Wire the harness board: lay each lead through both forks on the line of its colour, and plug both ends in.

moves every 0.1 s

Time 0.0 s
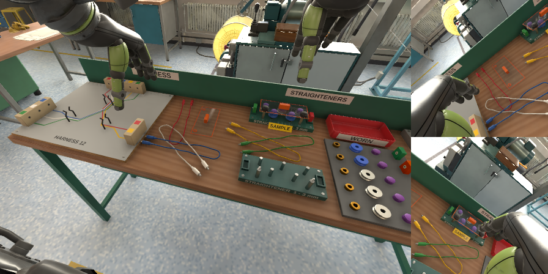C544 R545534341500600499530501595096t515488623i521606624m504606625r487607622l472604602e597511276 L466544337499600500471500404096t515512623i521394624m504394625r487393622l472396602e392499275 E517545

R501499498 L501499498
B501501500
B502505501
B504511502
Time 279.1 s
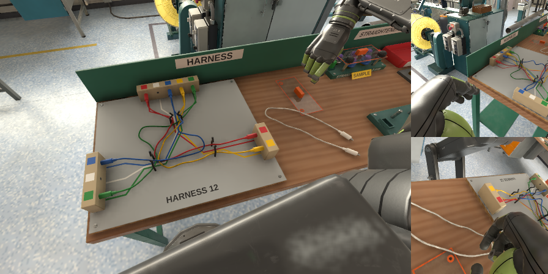C556 R584591367506600494433500426010t517529606i517566607m507543574r490541566l479539560e603536319 L359553281559580487470507405096t515512623i521394624m504394625r487393622l472396602e371526209 E477557

B499500499
B490500489
B476500473
B464501460
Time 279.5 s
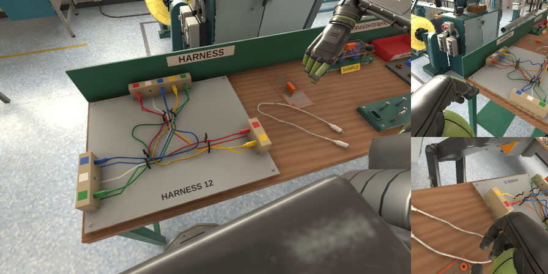C557 R585591366507600494433500426010t517529606i517566607m507543574r490541566l479539560e605536316 L360554280559579487470507405096t515512623i521394624m504394625r487393622l472396602e373526206 E477557

B461501458
B468500466
B483500483
hold
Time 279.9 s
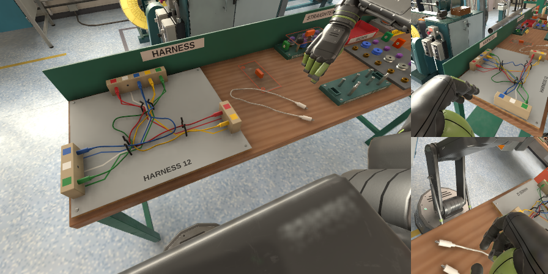C556 R584590368505600496433500426010t518529606i517566607m507543574r490541566l479539560e601536322 L359552281558580488470508405096t515512623i521394624m504394625r487393622l472396602e369526213 E477557

hold
hold
hold
hold
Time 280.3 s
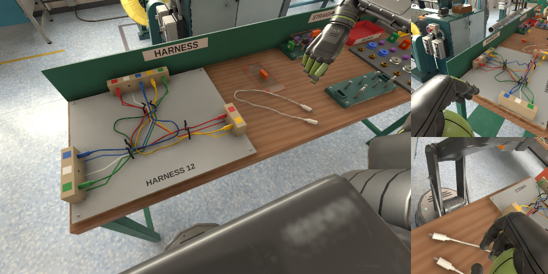C556 R584591366507600494433500426010t517529606i517566607m507543574r490541566l479539560e604536318 L359554280559580487470507405096t515512623i521394624m504394625r487393622l472396602e372526208 E477557

hold
hold
hold
hold
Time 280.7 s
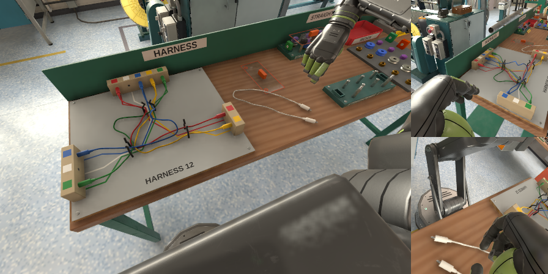C556 R584591367506600494433500426010t517529606i517566607m507543574r490541566l479539560e603536319 L359553281559580487470507405096t515512623i521394624m504394625r487393622l472396602e371526209 E477557

R500505500
R501511499
R501521500
R501530501
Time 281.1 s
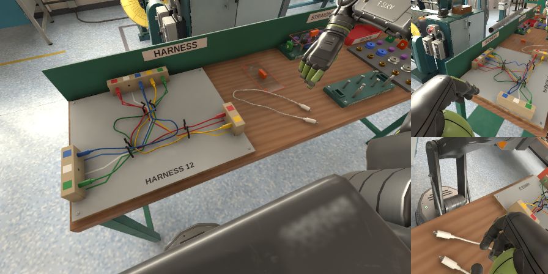C556 R584598367506600494433500426010t517529606i517566607m507543574r490541566l479539560e603538320 L359553280559580488470507405096t515512623i521394624m504394625r487393622l472396602e371526209 E477557

R501534502
R500534502
R500525501500501500500
R501515500
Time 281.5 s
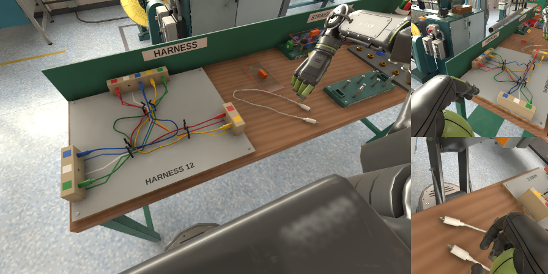C556 R584611368507600494432500426010t517529606i517566607m507543574r490541566l479539560e600542322 L359553280559580487470507405096t515512623i521394624m504394625r487393622l472396602e371526209 E477557

R500506500
hold
hold
hold
R502503495
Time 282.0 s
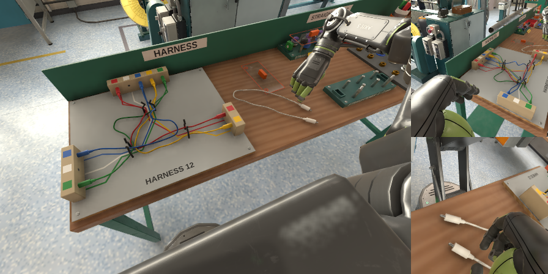C556 R584612368507600494432500426010t517529606i517566607m507543574r490541566l479539560e600543323 L359553280559580487470507405096t515512623i521394624m504394625r487393622l472396602e371526209 E477557

R503508491
R504513489
R505516489500499501500
R504513493
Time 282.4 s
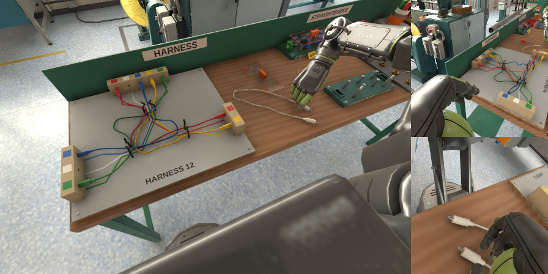C556 R586618364506600494433500426010t517529606i517566607m507543574r490541566l479539560e602545320 L359553280559580487470507405096t515512623i521394624m504394625r487393622l472396602e371526209 E477557

R502508497500500500500
hold
R500500499
hold
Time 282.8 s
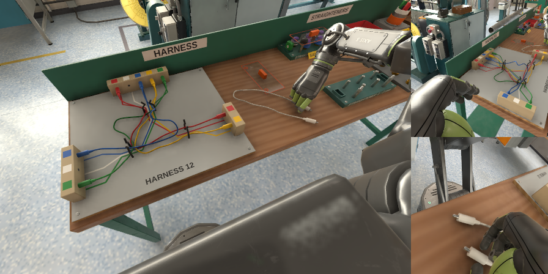C556 R586620364506600494433500426010t517529606i517566607m507543574r490541566l479539560e603545320 L359553280559580487470507405096t515512623i521394624m504394625r487393622l472396602e371526209 E477557

hold
Rt500504500i500496500
hold
Ri501496500
Rt500502500i501496500
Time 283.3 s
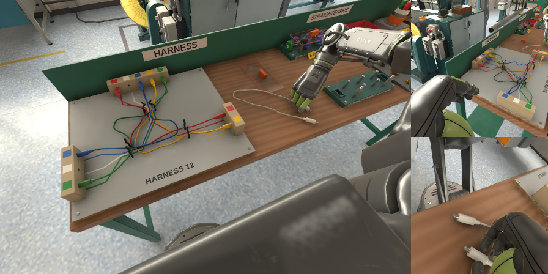C556 R586620364506600494433500426004t518533606i518562607m507543574r490541566l479539560e603545320 L359553280559580487470507405096t515512623i521394624m504394625r487393622l472396602e371526209 E477557

Ri501496500
Rt500502500i500496500
Rt500502500i500496500
Rt500499500i499500500
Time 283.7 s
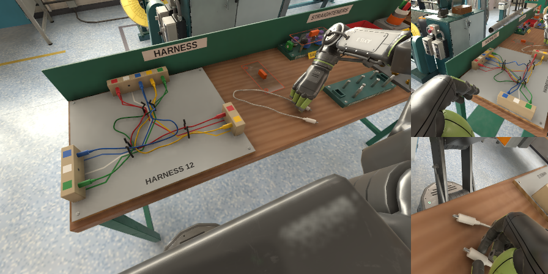C556 R586620364506600494433500426001t517534607i518558608m507543574r490541566l479539560e603545320 L359553280559580487470507405096t515512623i521394624m504394625r487393622l472396602e371526209 E477557

Rt501508495i502492495m500500499r500500499l500501499
Rt502517489i503484489m500500497r500500497l501500497
Rt503523485i505479485
Rt503521486m500500497r500500497l501500497
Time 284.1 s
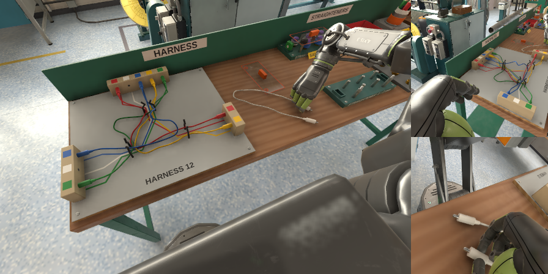C556 R586620364506600494433500426000t518536605i519557607m507543571r490540563l479539557e603545320 L359553280559580487470507405096t515512623i521394624m504394625r487393622l472396602e371526209 E477557

Rt503522486i504478484m500500497r500500497l501500497
R500492499m500500497
R499483499500499500500m500500497r500500497l500500498
R496471500501494499500m500500497r500500497l500500498
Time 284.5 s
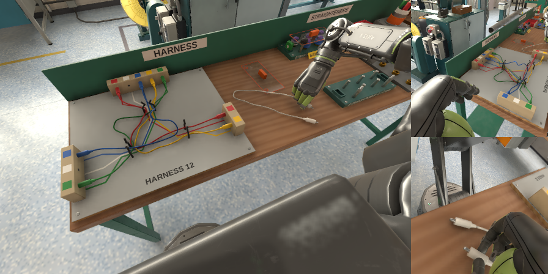C556 R586615364507600494434500425000t518536606i519557608m507543567r491540560l479539554e603544319 L359553280559580487470507405096t515512623i521394624m504394625r487393622l472396602e371526209 E477557

R491461501503488497500
R483454503505481496500m500500497r500501497l500501498
R477450505506474495500
R473449506507469494500
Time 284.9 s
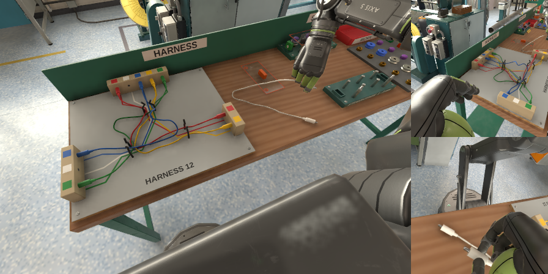C556 R578595367513599506462510408000t518536606i518557608m507543564r491541557l479540552e602538320 L359553281559580487470507405096t515512623i521394624m504394625r487393622l472396602e371526209 E477557

R472451505508466494500m500501499r499501499l500501499
R472453504509465496500
R473455503509465497500e486476505
R475459500507466498500m500501499r500502499l500501500e486469501
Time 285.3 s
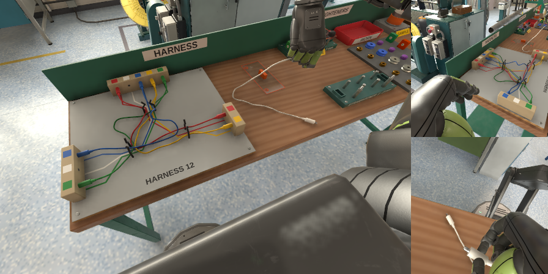C556 R565575369510596526515524404000t518536606i518557608m507544563r490542556l478541551e597528322 L359553280559580487470507405096t515512623i521394624m504394625r487393622l472396602e371526209 E477557

R476463497505465498500e486467498
R476468494503465497500e487470496
R477472491502465496500e489474495
R478474490502465496500e491477494
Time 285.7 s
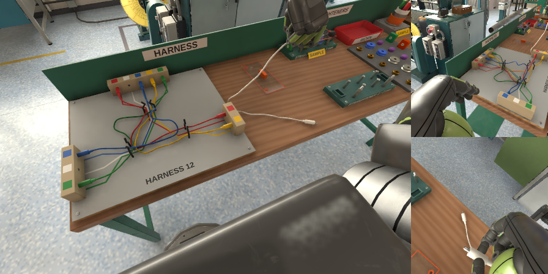C556 R554561367498595532563526427000t518536606i518557608m507545563r490543556l478542551e592514321 L359553280559580487470507405096t515512623i521394624m504394625r487393622l472396602e371526209 E477557

R478475490502466497500e494481493
R478474490503465497500e496484493
R479474490503465497500e498487493
R479474490504465498500e500490493
